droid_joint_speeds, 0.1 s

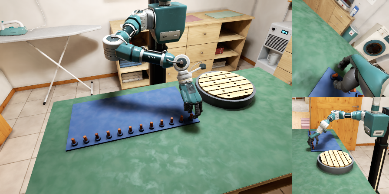R joints 83 36 -94 96 50 -63 65, 624 -60 61, 0 0 -100, 99 10 0, 40, tips 15 19 125, 24 73 126, 7 74 126, -10 41 66, -22 39 59. Torso joints 657. Base. Camera 1127 -380 586, -78 17 -61, 24 97 -4

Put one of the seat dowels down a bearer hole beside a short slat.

[-0.07, -0.02, -0.02, -0.05, -0.02, 0.03, -0.03, 0.68, 0.000, 0.015, 0.000, 0.000, -0.032, 0.000, 0.000, -0.027, 0.000, 0.000, 0.000, 0.000, 0.000, 0.000, 0.000, 0.000, 0.000, 0.000, 0.00]
